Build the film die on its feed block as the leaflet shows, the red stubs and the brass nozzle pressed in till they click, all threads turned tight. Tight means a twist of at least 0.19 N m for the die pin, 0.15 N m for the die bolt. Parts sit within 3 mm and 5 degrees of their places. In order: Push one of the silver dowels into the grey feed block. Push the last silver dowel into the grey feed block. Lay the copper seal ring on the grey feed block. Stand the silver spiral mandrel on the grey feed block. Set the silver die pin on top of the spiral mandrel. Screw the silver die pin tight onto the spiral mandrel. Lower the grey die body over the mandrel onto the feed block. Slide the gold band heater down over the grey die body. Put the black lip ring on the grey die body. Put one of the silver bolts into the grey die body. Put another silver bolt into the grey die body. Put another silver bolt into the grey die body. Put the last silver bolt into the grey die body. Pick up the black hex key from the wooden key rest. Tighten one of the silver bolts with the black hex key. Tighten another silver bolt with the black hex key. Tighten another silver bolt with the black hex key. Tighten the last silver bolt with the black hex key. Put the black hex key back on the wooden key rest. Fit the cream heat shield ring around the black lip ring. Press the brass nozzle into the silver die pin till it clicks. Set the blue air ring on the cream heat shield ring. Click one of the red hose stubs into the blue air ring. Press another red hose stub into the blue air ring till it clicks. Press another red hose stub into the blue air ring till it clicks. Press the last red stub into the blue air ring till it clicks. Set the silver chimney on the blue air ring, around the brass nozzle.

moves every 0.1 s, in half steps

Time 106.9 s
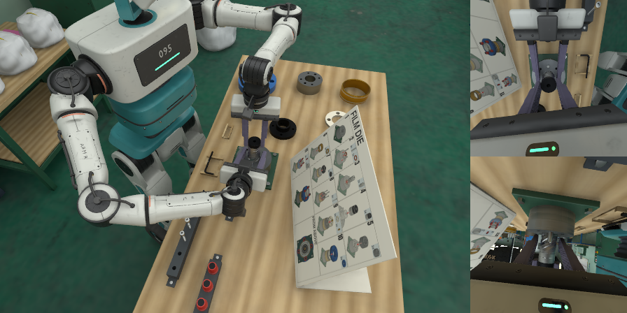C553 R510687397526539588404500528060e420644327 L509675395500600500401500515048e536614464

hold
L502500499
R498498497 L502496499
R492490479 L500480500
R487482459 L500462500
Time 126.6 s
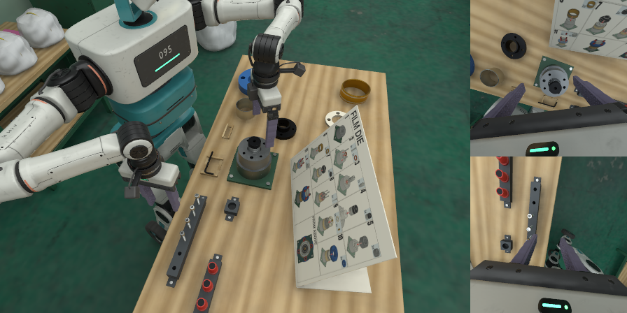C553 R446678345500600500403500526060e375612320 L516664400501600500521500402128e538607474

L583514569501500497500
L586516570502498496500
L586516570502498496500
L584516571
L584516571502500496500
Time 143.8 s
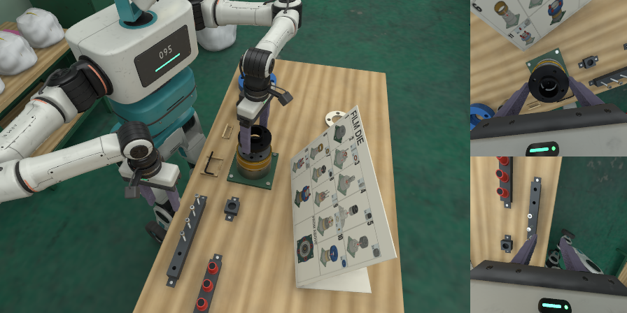C553 R446678345500600500403500526060e375612320 L510669395500600501449501414101e535609464

L498520501
L498524501
L500526500
L500526500
L501520502
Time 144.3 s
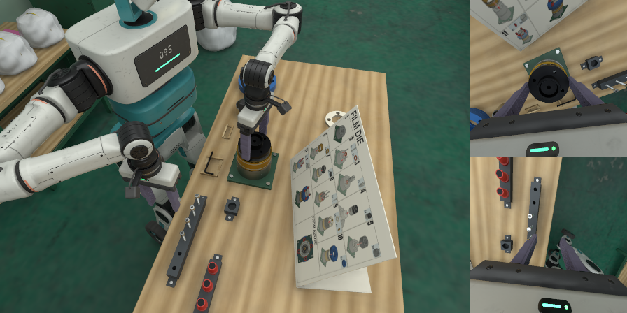C553 R446678345500600500403500526060e375612320 L509678395499600500449500414101e536613465

L498514501
L498504501
hold
hold
L500492500
L500490500
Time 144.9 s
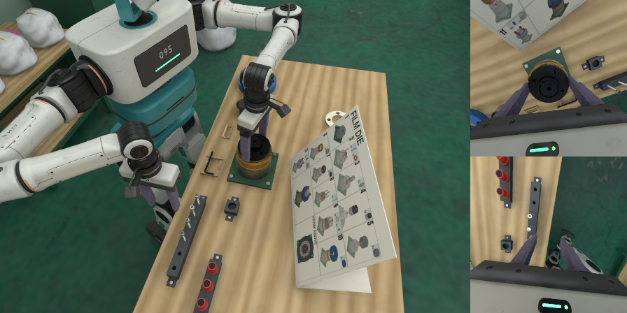C553 R446678345500600500403500526060e375612320 L509679395499600500449500414101e536615465

L499492498
L497498499
hold
hold
hold
L500500500499500498523
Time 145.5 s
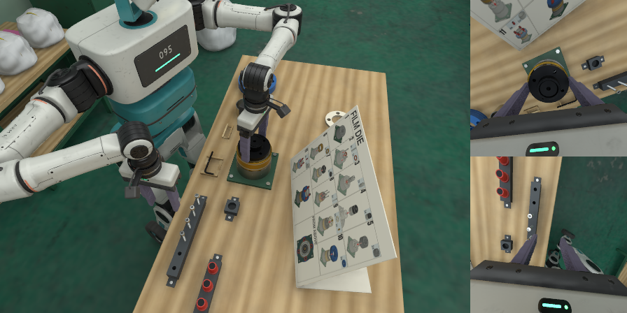C553 R446678345500600500403500526060e375612320 L509679395499600500449500414101e536615465

hold
hold
hold
hold
hold
R510498508500500500472 L500488500
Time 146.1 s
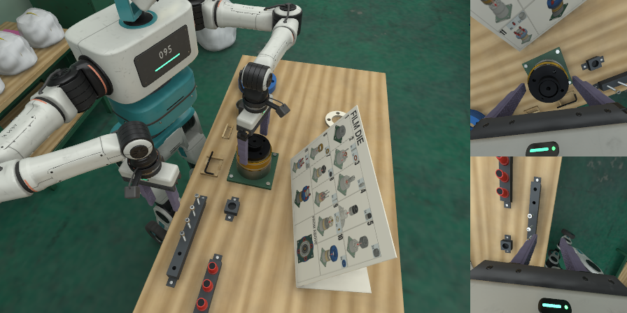C553 R446678345500600500403500526060e375612320 L509679395500600500449500414124e536615465

R528496520 L500464500
R548492534 L501446502
R565490547 L505438504
R569496549 L519444516
R564508545 L541462538
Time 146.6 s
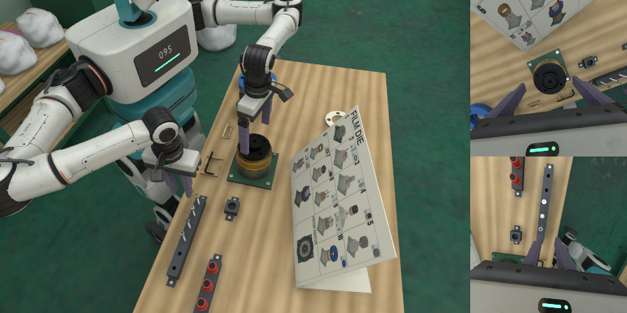C553 R459676355500600500403499526032e394609318 L511666396500600500449500414124e536608467

R546526533e558498503 L562484556
R521540515 L575502567e519502579
R505536501 L580514571
R500518500 L581520573
L581524573
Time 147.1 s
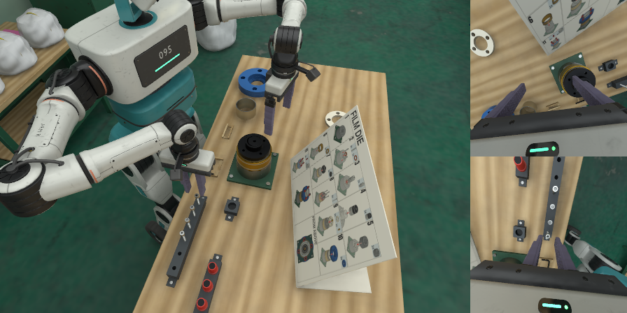C553 R465684359500600500403500526032e402610318 L531667414500600499449499414124e541610488

L581528573
L578532572
L577536570
L570532563
L559528551
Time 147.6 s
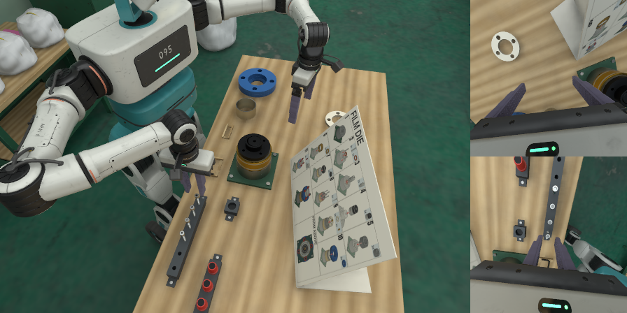C553 R465683359500600500403500526032e402610318 L550674432500600500449500414124e540616507

L538518533
L516508516
hold
hold
R502510496
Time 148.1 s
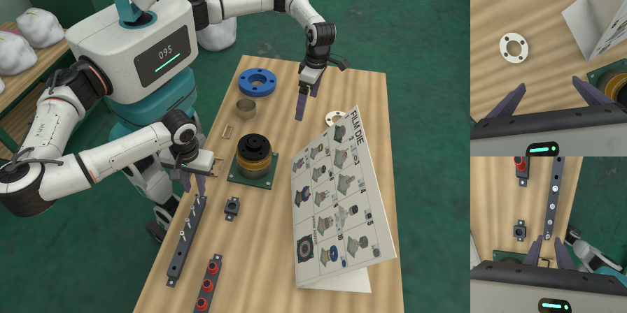C553 R465683359500600500403500526032e402610318 L557678438500600500449500414124e539617511

R504522495
R502530496
R502528499
R500516500
hold
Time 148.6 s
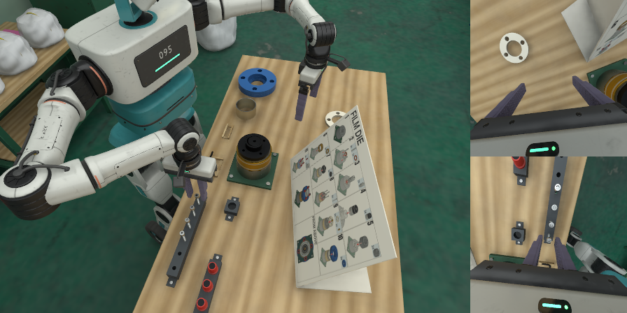C553 R466689358500600500403500526032e403613318 L556678438500600500449500414124e539617510

hold
R500500500499500498468
hold
R500500500500500500500
hold
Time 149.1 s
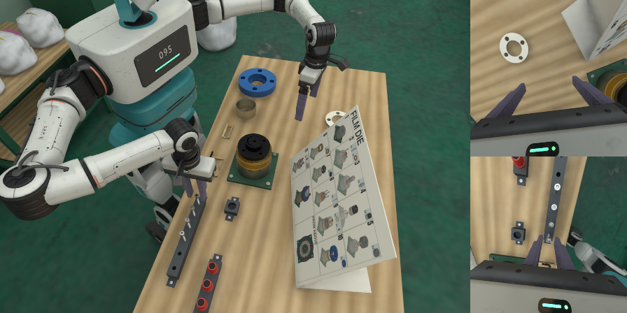C553 R466690358501600500403501526020e402613318 L556677438500600500449500414124e539617510

hold
hold
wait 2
R500476500
R500452500
R502438503
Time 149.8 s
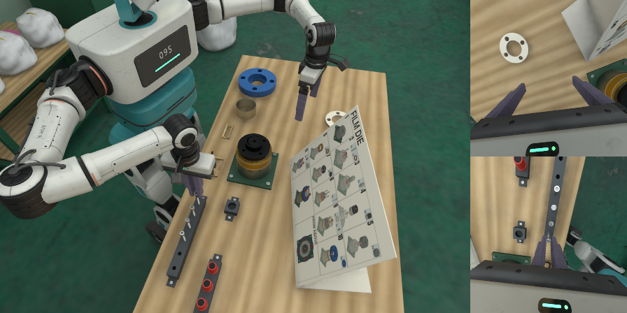C553 R466684358501600500403501526012e402611318 L556678438500600500449500414124e539617510

R506436506
R518438519500490500500
R532442537500480500500e548466513
R547446558500472500500e572462522
R558450573500466500500e589464533
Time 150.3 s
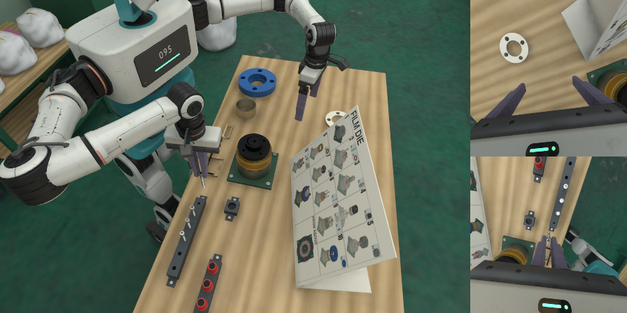C553 R471669364501600500401501517012e412603321 L556677437500600500449500414124e539617510

R562454577500462500500e591468539
R564454576500462500500
R564454576502464499500
R564452576502464499500
R562452577502462499500
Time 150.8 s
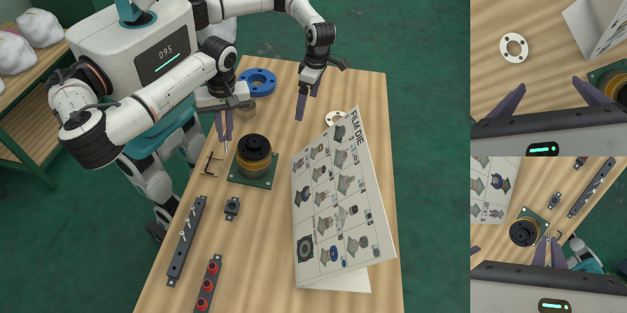C553 R489655387500600500402500478012e436595335 L556678438500600500449500414124e539617510

R562456577501462497500
R558464570499466498500
R551478562499470498500
R532508537502482499500
R513534513502494499500
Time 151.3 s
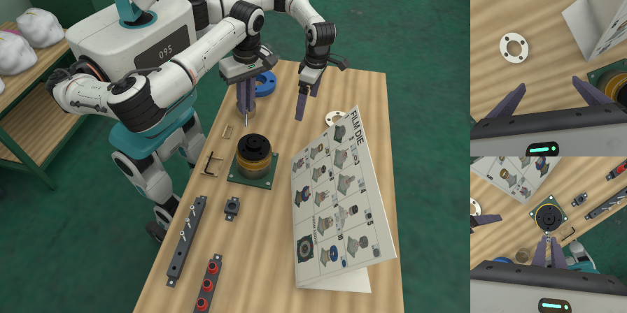C553 R503648404500600500413500451012e451593351 L557678438500600500449500414124e539617510

R502534499
R499520498
hold
hold
hold
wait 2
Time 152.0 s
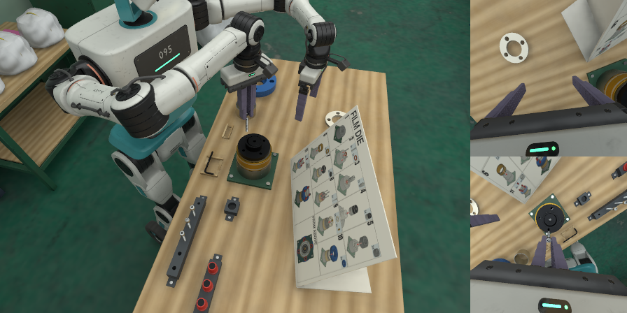C553 R503653404500600501413500451012e452595350 L556678438500600500449500414124e539617510

R503512498e500500500
R504524495e501506497
R502530496e502512496
R502532499
R500530500
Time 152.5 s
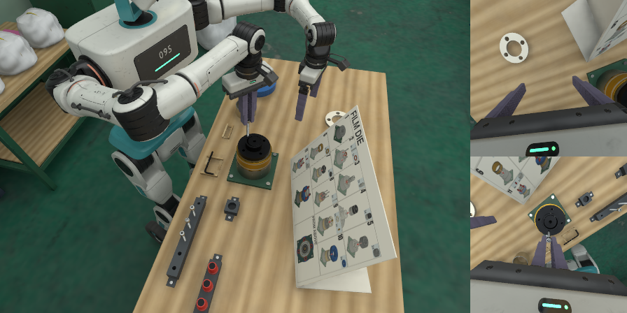C553 R504659404500600501413500451012e452597349 L556677438500600500449500414124e539617510

R500532500
R500540500
R500548500
R500548500
R500542500
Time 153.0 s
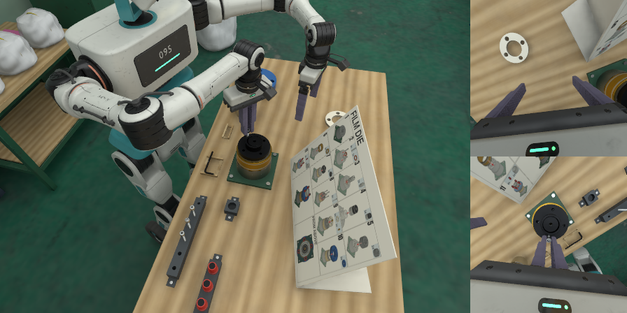C553 R504671404500600501413500451012e453603348 L556678438500600500449500414124e539617510

R500530500
R500522500
hold
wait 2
R497502499500500500516
hold
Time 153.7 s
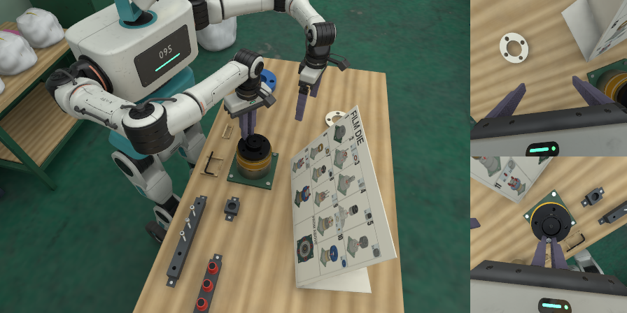C553 R504676404500600501413500451012e453605348 L557678438500600500449500414124e539617510

hold
hold
hold
hold
R503486501
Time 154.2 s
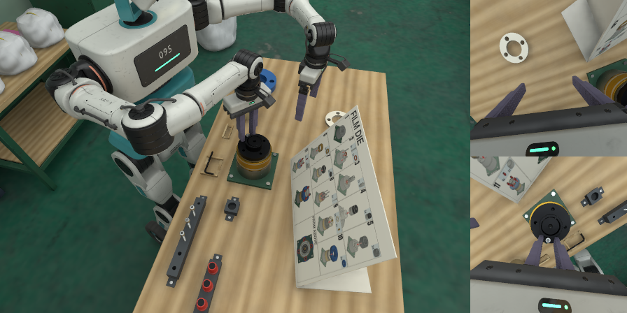C553 R504676404500600501413500451028e453606348 L556678438500600500449500414124e539617510

R502464499
R497448495500500500504
R489446486500504500500
R475462466500514500500
R454490439500524500500
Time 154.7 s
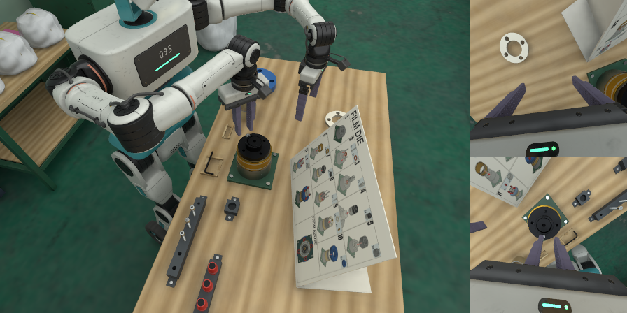C553 R501665400500600501411500455028e449600345 L557678438500600500449500414124e539617510

R441508421500532500500e430498434
R437516414501534502500e421502433
R437518414501534502500
R435518415499534503500
R434518413498534501500
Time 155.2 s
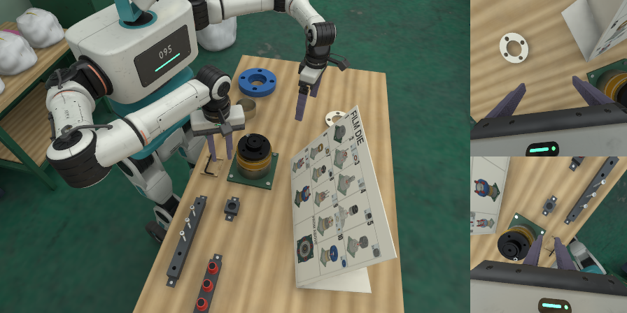C553 R485668377501600501401501485032e427602328 L556677438500600500449500414124e539617511

R436518412498534501500
R437518414499534503500
R437518414499534503500e403514474
R439522418498532501500e405514482 Le501492497
R444528426498530501500e413522487
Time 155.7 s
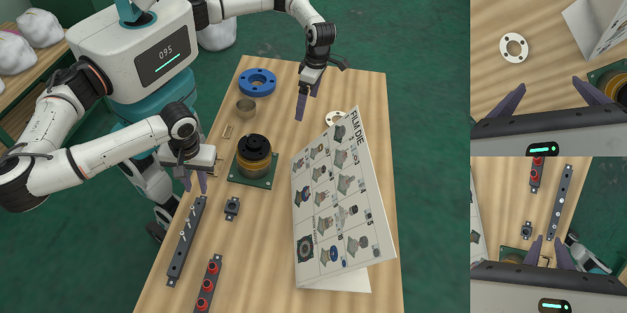C553 R466674352501600500402501520032e400607319 L556678438500600500449500414124e539616511

R458540446498522501500e440522494
R482550474
R496544493
R500522500
R500504500500500500500
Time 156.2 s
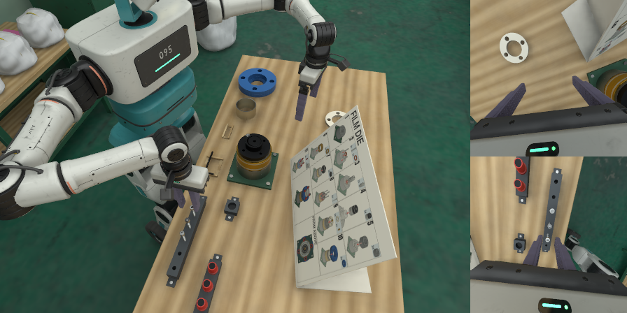C553 R462684347500600500404500526032e393611318 L556678438500600500449500414124e539616511

hold
hold
hold
R502512499
R502524499
R503530501
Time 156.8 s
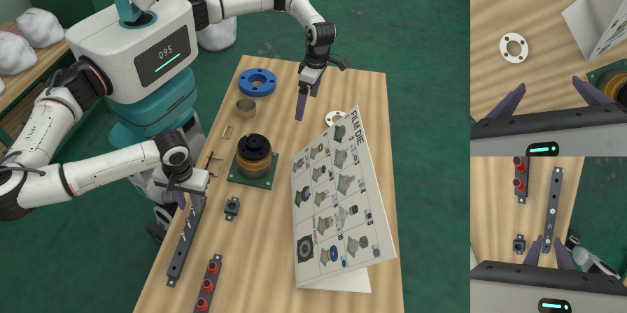C553 R462686346500600500404500526032e393612318 L556678438500600500449500414124e539616511

R503526501
R502516499
R500506500
hold
R500500500500500500468
hold
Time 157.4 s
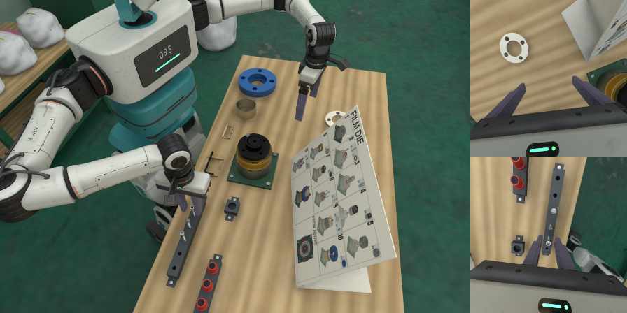C553 R463690347500600500404500526032e394614318 L556678438500600500449500414124e539616511

hold
hold
hold
hold
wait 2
R500478500
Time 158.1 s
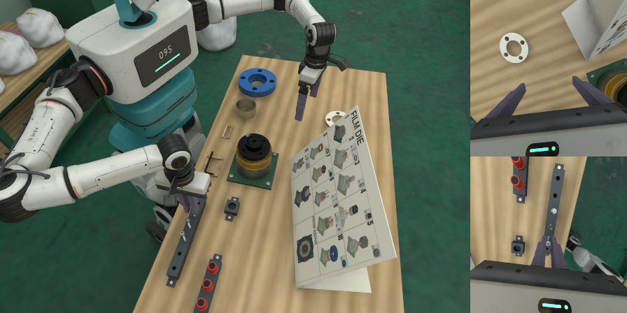C553 R463689347500600500404500526012e394614318 L556678438500600500449500414124e539616511

R500456500
R501442502
R505440504
R516440511500494500500
R529444522500486500500e539466507
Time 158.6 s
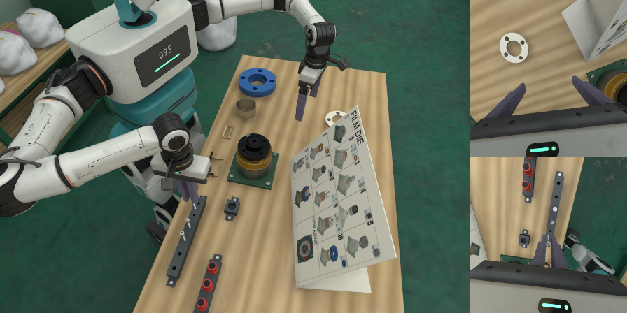C553 R465674348501600500403501523012e395609318 L556677438500600500449500414124e539616511

R550450537500478500500
R568456551500472500500
R575458555500468500500
R576458557500468500500
R576460557500468500500
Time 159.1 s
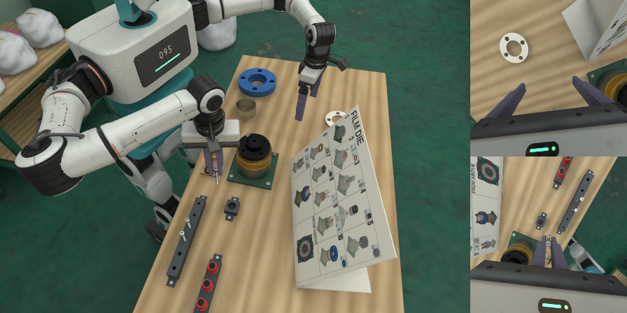C553 R481663361500600500400500499012e417601323 L556678438500600500449500414124e539616511

R573460556501468497500
R575460555501468497500
R575458555499470498500e576476553
R575458555499470498500e573474559
R572462555501468497500e567478562
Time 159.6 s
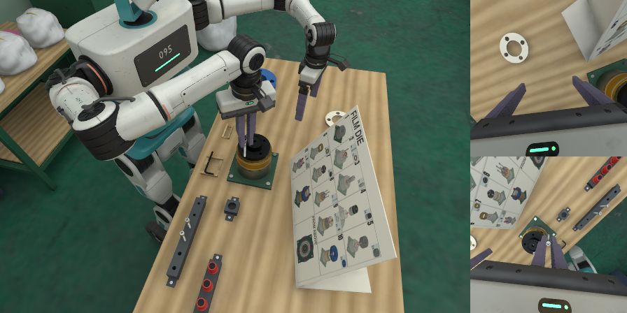C553 R504650378500600500406500467012e439595337 L557678438500600500449500414124e539616511

R568474551502470499500
R559488544500476500500
R534514526499486498500
R512534509
R502530499
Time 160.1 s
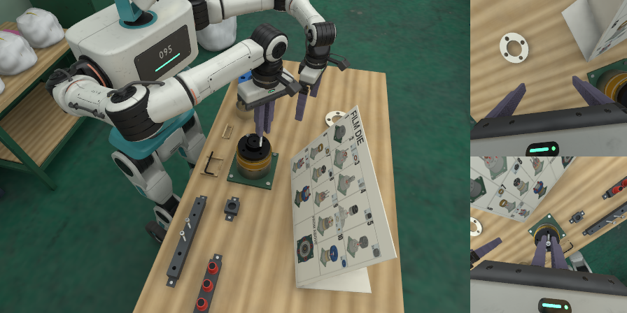C553 R514652385500600500412500453012e450595348 L556677438500600500449500414124e539616511

R499518498
hold
hold
hold
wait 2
R503516501502500499500
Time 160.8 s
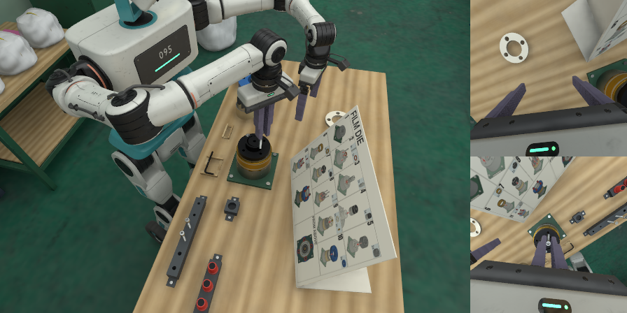C553 R514654385500600500412500453012e450596347 L556678438500600500449500414124e539616511

R504532500
R503536501503500501500
R501534502
R500542500
R500550500
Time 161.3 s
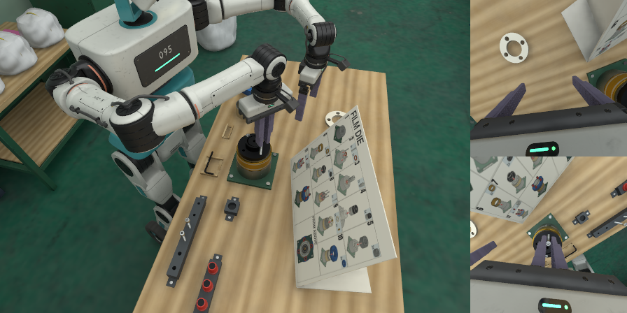C553 R515662385500600502412501453012e450601346 L556678438500600500449500414124e539616511

R500554500
R500554500
R500544500
R500528500
R500512500
